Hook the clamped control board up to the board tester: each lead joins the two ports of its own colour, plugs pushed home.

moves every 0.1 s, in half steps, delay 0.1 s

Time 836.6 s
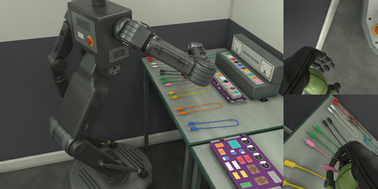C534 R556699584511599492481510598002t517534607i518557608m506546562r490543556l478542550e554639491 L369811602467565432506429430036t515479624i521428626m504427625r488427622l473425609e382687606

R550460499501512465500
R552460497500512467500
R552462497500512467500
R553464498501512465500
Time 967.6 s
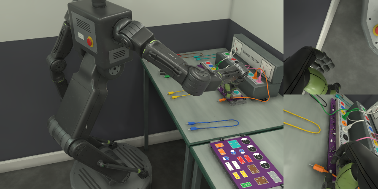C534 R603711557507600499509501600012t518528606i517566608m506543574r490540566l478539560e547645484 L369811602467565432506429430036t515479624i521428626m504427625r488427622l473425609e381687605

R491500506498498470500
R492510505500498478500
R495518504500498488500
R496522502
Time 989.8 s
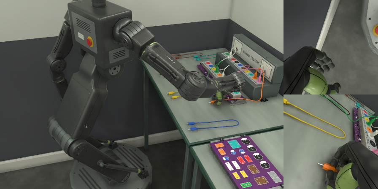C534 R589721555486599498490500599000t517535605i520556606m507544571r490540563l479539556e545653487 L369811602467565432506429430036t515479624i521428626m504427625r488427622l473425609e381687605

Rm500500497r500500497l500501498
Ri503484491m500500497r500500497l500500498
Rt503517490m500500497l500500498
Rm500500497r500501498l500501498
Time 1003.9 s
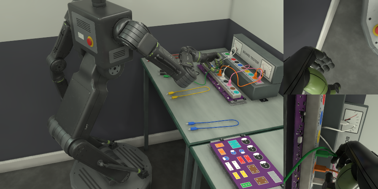C534 R606698610570547445568481570012t517528606i518566608m506544576r490541566l479539560e547673543 L369811602467565431506429430036t515479624i521428626m504427625r488427622l473425609e381687605

R458472488502484523500
R457488478504482527500
R457496475505480529500e509492444
R458500473504480531500
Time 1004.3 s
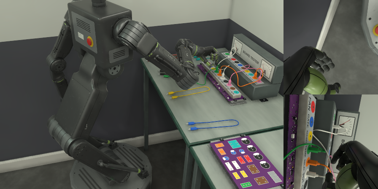C534 R597694607567559455562490578012t517528606i518566608m506544575r490541566l479539560e549672532 L369811602467565431506429430036t515479624i521428626m504427625r488427622l473425609e381687605

R461500475502480530500
R460502477502480530500
R460500477505480529500
R461500475505480529500
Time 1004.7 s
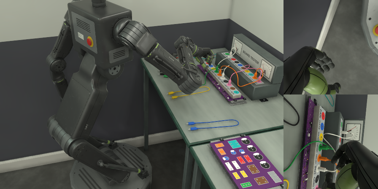C534 R588695602558574466550501587012t517528606i518566608m506544575r490541566l479539560e550670521 L369811602467565431506429430036t515479624i521428626m504427625r488427622l473425609e381687605

R461500475502480530500
R461500475502480530500
R461500475504480531500
R460502477504480531500
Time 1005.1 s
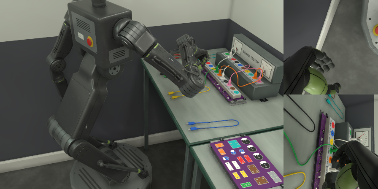C534 R578695597545586477534508594012t517528606i518566608m506544575r490541566l479539560e550666510 L369811602467565432506429430036t515479624i521428626m504427625r488427622l473425609e381687605

R460504477505480529500
R460510477503480528500
R462514478502480530500
R462518478504478531500
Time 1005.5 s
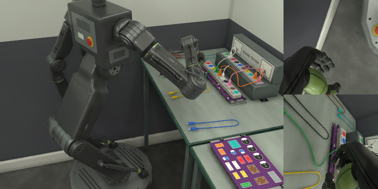C534 R570697593530594484520510597012t517528606i518566608m506544575r490541566l479539560e549662503 L369811602467565432506429430036t515479624i521428626m504427625r488427622l473425609e381687605

R462520478504478531500
R460520477502480530500
R460520477502480530500
R462520478504480531500
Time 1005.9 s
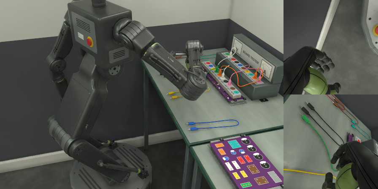C534 R559702587508599490500510599012t517528606i518566608m506544575r490541566l479539560e547657493 L369811602467565432506429430036t515479624i521428626m504427625r488427622l473425609e381687605

R462520478504480531500
R462520478502480530500
R463520479503480528500
R467522484503482525500
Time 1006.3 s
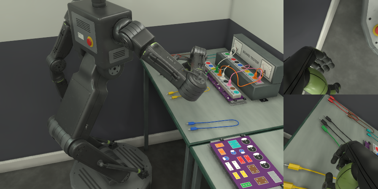C534 R550706582487599492482505598012t517528606i518566608m506544575r490541566l479539560e546655489 L369811602467565432506429430036t515479624i521428626m504427625r488427622l473425609e381687605

R474524488503486521500
R478524491501490517500
R485520493500492512500
hold
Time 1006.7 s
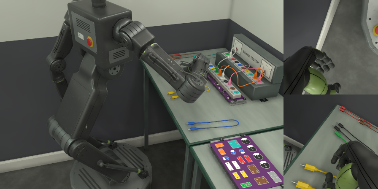C534 R544711579474596492473500596012t517528606i518566608m506544575r490541566l479539560e544658489 L369811602467565432506429430036t515479624i521428626m504427625r488427622l473425609e381687605

hold
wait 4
R501500503
hold
hold
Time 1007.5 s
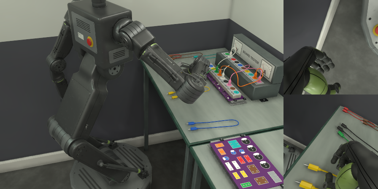C534 R544712579473596492471500596012t517528606i518566608m506544575r490541566l479539560e544658490 L369811602467565432506429430036t515479624i521428626m504427625r488427622l473425609e381687605

R487508501500494500500
R472518499499490502500
R463524498499488502500
R466526497500488500500
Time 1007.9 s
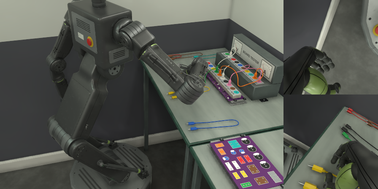C534 R539715578472596490466500594012t517528606i518566608m506544575r490541566l479539560e543660490 L369811602467565432506429430036t515479624i521428626m504427625r488427622l473425609e381687605

R473526504500492500500
R482524510
R491520511
R496514510
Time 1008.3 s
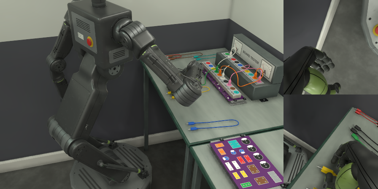C534 R534721579473596489462500593012t517528606i518566608m506544575r490541566l479539560e542663492 L369811602467565432506429430036t515479624i521428626m504427625r488427622l473425609e381687605

R500508504
R501502503
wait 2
R502502501t500505500i501495500
R502504501
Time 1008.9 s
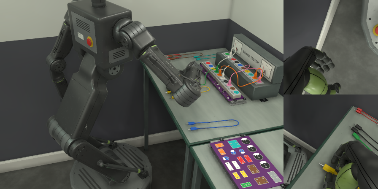C534 R534721580473596489463500593012t518528606i518566607m506544575r490541566l479539560e542664492 L368811602467565432506429430036t515479624i521428626m504427625r488427622l473425609e381687605

Ri500495500
Ri500495501
R500504500
R500506500t499502501i500495501
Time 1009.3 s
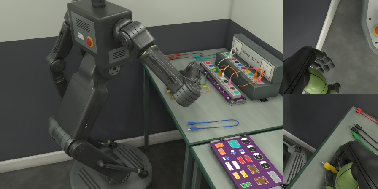C534 R534721580473596490463499593004t518533606i518560608m506544575r490541566l479539560e542664492 L368811602467565432506429430036t515479624i521428626m504427625r488427622l473425609e381687605

Rt500501499i500497498m500500499
Rt501509496i502491495m500500497r500500497l500500498
Rt502515491i503486490m500500497
Rt502517491i503485490m500500497r500500497l501500497
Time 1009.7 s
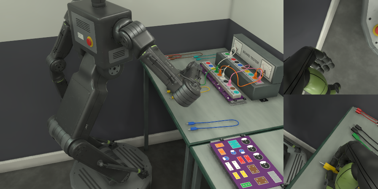C534 R534722580473596490463499593002t518534605i519557607m506544572r490541565l479539559e542664492 L368811602467565432506429430036t515479624i521428626m504427625r488427622l473425609e381687605

Rt502517491i503484491m500500497r500500497
Rm500500497l501501498
Rm500500497r500500497l500500498
Rm500500497l500500498
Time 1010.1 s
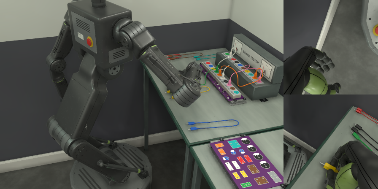C534 R534722580473596490463500593000t518535605i519557606m506544569r490541562l479540556e542664492 L368811602467565432506429430036t515479624i521428626m504427625r488427622l473425609e381687605

Rm500500497r500501497l500500498
hold
Rt501515492m500500497r500501497l500501498
R502494501t501512494i502487493l500501498
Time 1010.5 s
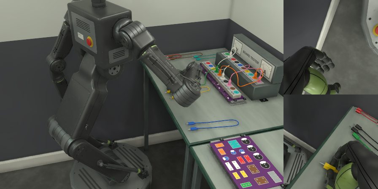C534 R534722580473596490463500593000t518535605i519557607m506544565r490541559l479540553e542664492 L368811602467565432506429430036t515479624i521428626m504427625r488427622l473425609e381687605

R500486500t501509496i502490495m500501498r500501498
R505474503499500497500l500501499
R514456509501504491500t501507497i499492496r500501499
R524444518502506482500t501503499i500496498
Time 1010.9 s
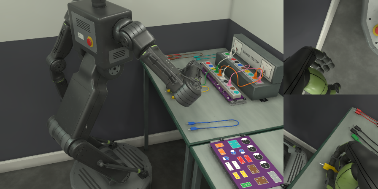C534 R535718580474596489463500593001t518535605i519557607m506545563r490542556l478541551e543662492 L369811602467565432506429430036t515479624i521428626m504427625r488427622l473425609e381687605

R535440527500508474500
R541444533500512469500
R544452535502512468500i500497498
R546458536502512468500
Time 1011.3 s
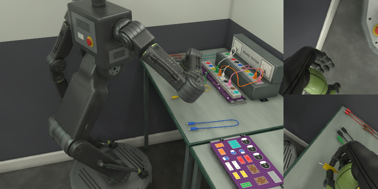C534 R543706586493599491470506595001t518535606i519557608m506545563r490543556l478542551e547659494 L369811602467565432506429430036t515479624i521428626m504427625r488427622l473425609e381687605

R546460536500512467500
R546462536501512465500t500504498i501495498
R544462535501512465500
R547462534501512465500
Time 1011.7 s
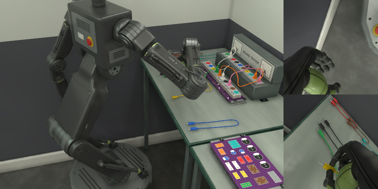C534 R554697593518598492481512598001t518535606i519557608m506545563r490543556l478542551e550660502 L369811602467565432506429430036t515479624i521428626m504427625r488427622l473425609e381687605

R547462534501512465500
R546464536503512466500
R547466537503512466500
R549476538501514465500
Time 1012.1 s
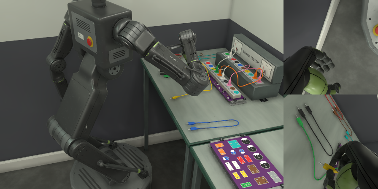C534 R565689601541591490494513599001t518535606i519557608m506545563r490543556l478542551e553662511 L369811602467565432506429430036t515479624i521428626m504427625r488427622l473425609e381687605

R551488539501512465500
R553496540501512465500t500505498
R555498540502512463500t500506498i501494497
R557500541501512465500t500507497i501493496
